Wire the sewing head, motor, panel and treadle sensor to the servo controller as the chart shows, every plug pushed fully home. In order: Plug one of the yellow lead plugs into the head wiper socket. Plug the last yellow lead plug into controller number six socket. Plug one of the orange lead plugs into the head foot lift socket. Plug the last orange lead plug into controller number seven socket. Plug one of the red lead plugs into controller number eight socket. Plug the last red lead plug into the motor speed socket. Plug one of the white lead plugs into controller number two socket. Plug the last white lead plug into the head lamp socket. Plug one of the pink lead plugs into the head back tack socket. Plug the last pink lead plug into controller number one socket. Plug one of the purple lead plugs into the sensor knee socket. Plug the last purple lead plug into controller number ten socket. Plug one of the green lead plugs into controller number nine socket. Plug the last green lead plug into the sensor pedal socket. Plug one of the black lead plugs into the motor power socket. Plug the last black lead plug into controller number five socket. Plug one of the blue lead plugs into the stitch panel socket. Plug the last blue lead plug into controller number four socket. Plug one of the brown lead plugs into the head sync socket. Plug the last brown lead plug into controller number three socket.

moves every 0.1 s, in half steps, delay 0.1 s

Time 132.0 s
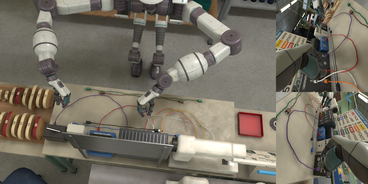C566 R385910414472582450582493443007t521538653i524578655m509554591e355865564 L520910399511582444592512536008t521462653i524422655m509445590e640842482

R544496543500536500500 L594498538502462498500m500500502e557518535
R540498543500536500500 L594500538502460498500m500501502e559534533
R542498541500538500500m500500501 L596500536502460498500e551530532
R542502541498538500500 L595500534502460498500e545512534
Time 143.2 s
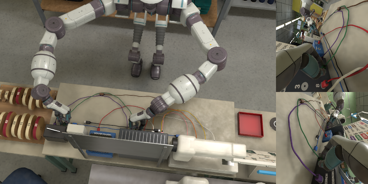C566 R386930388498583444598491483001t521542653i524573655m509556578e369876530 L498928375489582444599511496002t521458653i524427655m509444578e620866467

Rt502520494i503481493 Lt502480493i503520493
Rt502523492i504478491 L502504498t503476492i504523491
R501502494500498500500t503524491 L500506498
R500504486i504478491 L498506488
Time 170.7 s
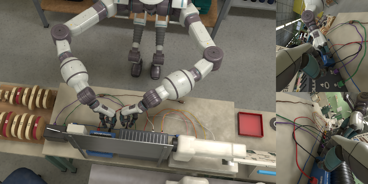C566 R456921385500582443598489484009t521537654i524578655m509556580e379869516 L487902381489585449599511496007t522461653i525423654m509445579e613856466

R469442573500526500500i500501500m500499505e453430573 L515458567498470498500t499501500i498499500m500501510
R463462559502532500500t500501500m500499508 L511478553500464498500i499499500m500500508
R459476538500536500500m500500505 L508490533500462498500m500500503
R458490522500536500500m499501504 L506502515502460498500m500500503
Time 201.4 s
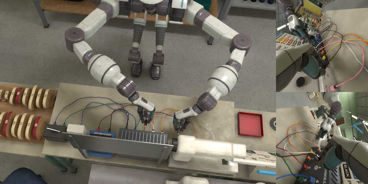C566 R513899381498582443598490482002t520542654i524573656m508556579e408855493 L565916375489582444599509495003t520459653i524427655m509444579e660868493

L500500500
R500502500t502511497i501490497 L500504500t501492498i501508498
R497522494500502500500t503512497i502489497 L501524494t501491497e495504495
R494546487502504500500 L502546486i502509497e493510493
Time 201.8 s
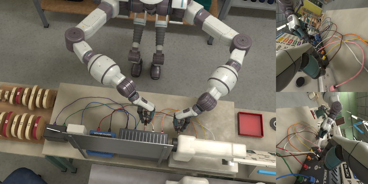C566 R513900381498582443598490482002t520542653i524573655m508556579e408855492 L565918375489582444599509495003t520459653i524427655m509444579e660868492

R492560483502506500500 L503558479500498500500e490520489
R493556481t502512497 L503556479t502491498
R496538482 L502538482498498500500
R496522484500502500500 L500520482
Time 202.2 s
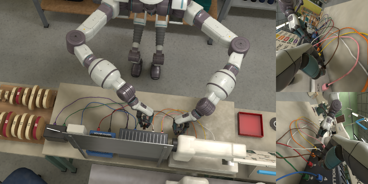C566 R512912376496583444597491479002t520542654i524573656m508556579e409861491 L565929370490582443599509496002t520459653i525427655m509444579e658873490

R497506490 L499508490
hold
L500502500
hold
R500500500498500500500
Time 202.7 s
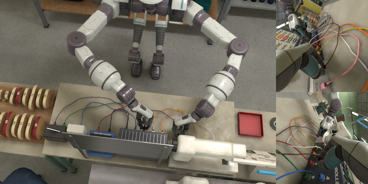C566 R511912376496583444597491478002t520542654i524573656m508556579e410861490 L565930369490582443599509496002t520458653i525427655m509444579e657874489

R502502498492504503500 L502500498501498504500
R503504496489510506500e503474504 L501500496501498506500
R503502494490508503500t503513497i502487496 L501500492
R503500492 L500500488
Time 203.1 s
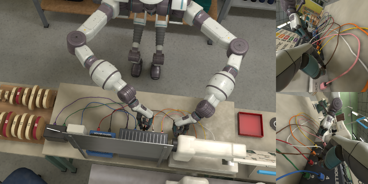C566 R512912375491579439596491475002t520543654i524573656m508556579e410858491 L565930368489582443599512497002t520458653i525427655m509444579e657875489

R496502488498500500500t502512497i501488496 L498500486
R496502486 L496502488
Rt502513496i501487496 L499502490t502489497i501510497
Rt502515495i502485495 Lt501486496i501512496
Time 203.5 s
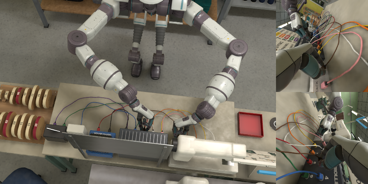C566 R512912373491579439596491475002t521542654i524573655m508556579e411859490 L565929367488581443599512497003t522459653i525428655m509444579e655876488

Rt503517495i503484495 Lt501484495i502514495
Rt503519494i503482494 L501504496500500502500t501483494i502516494
Rt503521493i503480493 Lt502481494i503518494
Rt504523493i504478492 Lt502480493i503519493
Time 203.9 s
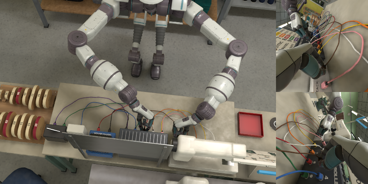C566 R511912373491579439596491475001t520543654i524573655m508556579e411859490 L565930366488581443599513497002t521458653i524428655m509444579e655876488

R497502496t504525491i504476490 L499502496t503478493i504521492
R496502488t505526491i504474490e508498497 L498502488t503477492i504523491e491496491
R495502478t504524492i503476491e511500494 L499504480t503476492e486498488
R492506473500498500500t505527490i505474490e511506492 L499506474
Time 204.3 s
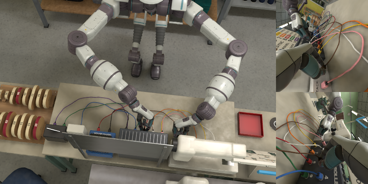C566 R511912372491579439596491475001t521543654i524572655m508556578e412859489 L565929365488581443599513497001t522458653i528428655m509444579e654875487

R492512473 L496514472500502500500
R493514475t502527490 Li500523490
hold
Rt507525491i496474489 L500512486
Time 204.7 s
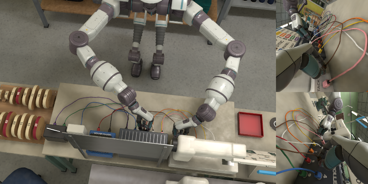C566 R511912370492579439597491476000t518545653i533571656m508556578e413860489 L565929364487582444599513496001t522458653i528428655m509444579e653876486

R498510488
Rt509525491i498474489
hold
R497508490t510528490
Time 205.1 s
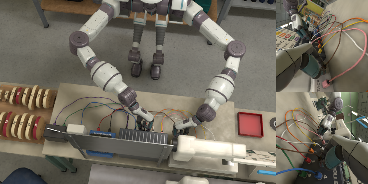C566 R511913370492579439597491476000t518544653i525572656m508556578e413860488 L565929364487582444599513496001t522458653i527429655m509444579e653876485

R500504498i503472488
R503502504500502500500
R504502499t510526491i502474489
R503504494t510527490i501472488
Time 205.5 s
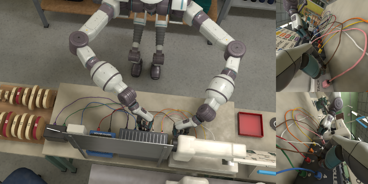C566 R511912370491578438596491475000t519544653i528572656m508556578e413859489 L565930363487582444599513496001t522458653i527429655m509444579e653876485

R500508488502498500500t510528489i501471487
R500510484
R496510482t510530489i504473489
hold
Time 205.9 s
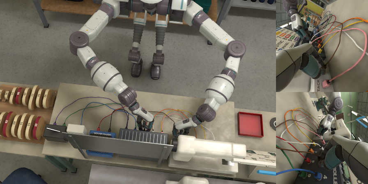C566 R511912369492579439597491476001t520542654i524571655m508556578e414861488 L565930363487581443599513496001t522458653i527429655m509444579e652876485

R496510484
Ri499472487
R501514490t504523492i496477490 L498510486t502482494i501518493
R499508494t502508498i499492498 L499506492t501494498i500506498
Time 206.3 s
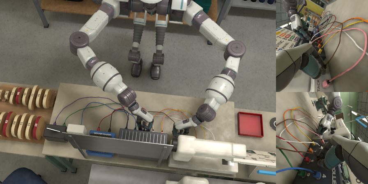C566 R511912369492579439597491476001t521542654i526571655m508556578e414861488 L565930364487581443599513496001t522458653i527429655m509444579e652876485

R496500497t502500500i506500501 L500502498t500501500i500499500
R496498497i505501501 L500500498
Rt501500500 Li500499500
Rt501499500i501500499 Lt500500499
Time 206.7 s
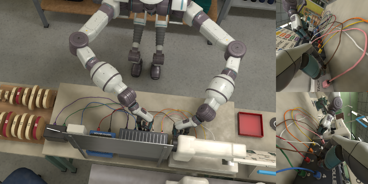C566 R511912369492579439597491476003t523541654i531574657m508556578e413860488 L565929363487581443599513496005t522460653i527427655m509444579e653876486

R500498502t500498500i499502499m500499502 L500498502t500502500i500497500
R502486512t500495499i498506498m500499506 L504484512t500502500
R499470526t499496499i495506499m500498509 L507468525t500502500
R492448549t499498499i495503499m500499509e469456524 L514446545t500501500i499499500m500501503e534468532
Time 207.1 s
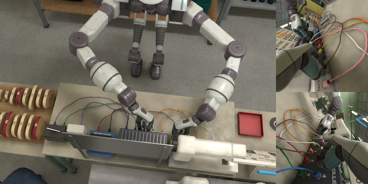C566 R511909371492579439597491476009t523537653i529579655m508554584e411858490 L565927365487581443599513496008t521462653i527424655m509444579e655875488

R483440567t499500500m500500507 L520434558500498498500i498499500m500502508e544458545
R464440577500502500500t499501500i496499500m500501505 L527430567i498498500m500502509e552462556
R444456582 L531440569500496500500i498498500m499501509e552472558
R426470578502504500500 L536456562502496500500m499499506e548478556
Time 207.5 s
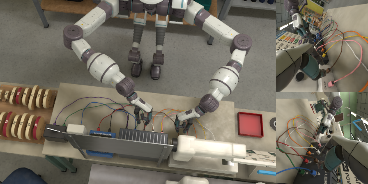C566 R504897386491578438596491475009t522537653i524579655m508554592e400849500 L570913379489581442599512498008t521463653i524422655m509447588e665867498

R415482572504504499500m500500501 L540466555502494500500t500499500m500500503
R408484567504506499500 L541468549502494500500m500499502
R406490565504506499500e424508579 L541472549502494500500m500500502
R405490563504504499500e428506582 L540472545502494500500
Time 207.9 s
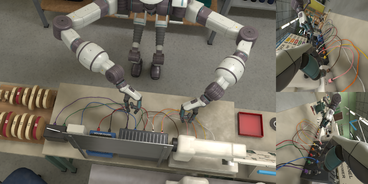C566 R486894400489579439595491471009t521538653i523579655m508554593e383849516 L579906390491581442599512502008t521462653i524422655m508446592e674865510

R403492563504504499500e432512584 L540472545502494500500
R403492561504506499500e435514587 L540474543500494498500
R401494559504506499500e439514591 L540476543500494498500
R401494559502506500500e444520592 L540474541502494500500
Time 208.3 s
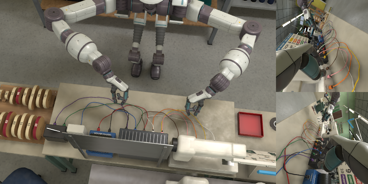C566 R468892412488580441594490468009t521538653i523579655m508554593e370851534 L586902398494581442599511506008t521462653i524422655m508446593e681865520

R401496559502504500500e450524591 L540476541502494500500
R401496557504504499500e454524593 L539476539502494500500
R401498557504506499500e458526594 L540480541502494500500
R401500559504506499500e462530596 L540482541500494498500
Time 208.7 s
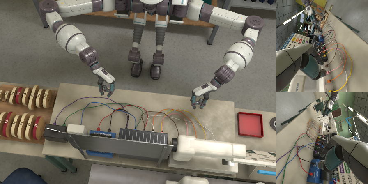C566 R448891424487580442593490465009t521538653i523579655m508554593e360857553 L594896406497581442599511511008t521462653i524422655m508446593e686867530

R401502559504506499500 L540484541500494498500
R401506559504506499500 L540490541502494500500
R403510557 L539494539502494500500
R408516552502504500500 L535502536
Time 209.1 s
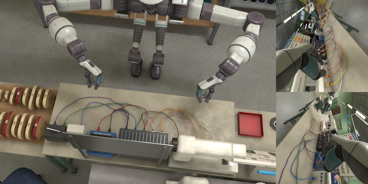C566 R428891437485581443592490461009t521538653i523579655m508554593e354865573 L603894415500581442598511515008t521462653i524422655m508446593e690870541

R419520545502504500500 L532510532500496498500
R440522534502504500500 L525516525
R461520523 L516518516502496500500
R479514511 L507512507502498500500
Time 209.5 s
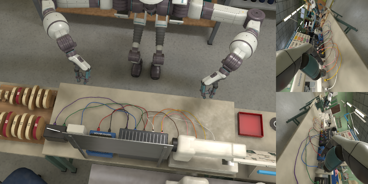C566 R412896446484581444591489459009t521538653i523579655m508554593e352871586 L609896421502581442598510518008t521462653i524422655m508446593e692873548

L502506502
hold
hold
hold
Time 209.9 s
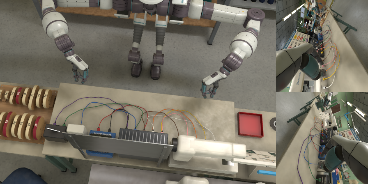C566 R411896446484581444591490459009t521538653i523579655m508554593e352871586 L609897422502581442598510518008t521462653i524422655m508446593e692873548

hold
hold
hold
hold
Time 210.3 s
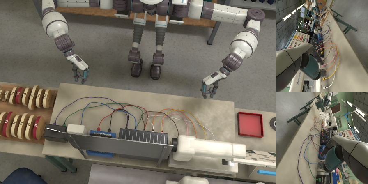C566 R411896446484581444591490459009t521538653i523579655m508554593e352871586 L609897422502581442598510518008t521462653i524422655m508446593e692873548

hold
hold
hold
hold
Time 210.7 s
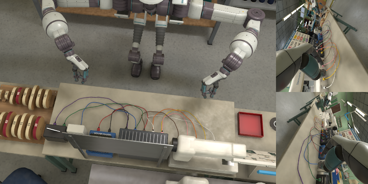C566 R411896446484581444591490459009t521538653i523579655m508554593e352871586 L609897422502581442598510518008t521462653i524422655m508446593e692873548

done
